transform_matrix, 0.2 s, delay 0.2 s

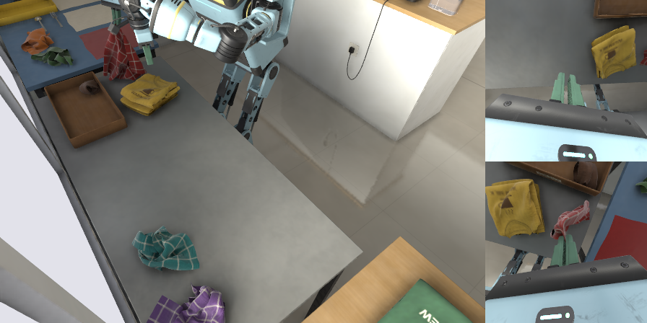R 419 -313 274, 23 5 -97, 36 -93 4, 2. L 541 141 350, 0 0 -100, -42 -91 0, 8. Base. Camera 1006 1057 954, -46 -46 -76, -71 71 0
right matrix: 0.903 0.361 0.235 0.419 0.359 -0.932 0.053 -0.313 0.238 0.037 -0.971 0.274; gripper: 0.002
left matrix: 0.907 -0.422 -0.002 0.541 -0.422 -0.907 -0.002 0.141 -0.001 0.003 -1.000 0.350; gripper: 0.008
base: 0.000 0.000 0.000

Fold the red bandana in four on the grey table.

right matrix: 0.770 0.532 0.351 0.443 0.538 -0.838 0.090 -0.310 0.342 0.119 -0.932 0.330; gripper: 0.003
left matrix: 0.907 -0.422 -0.002 0.540 -0.422 -0.907 -0.002 0.141 -0.001 0.003 -1.000 0.351; gripper: 0.009
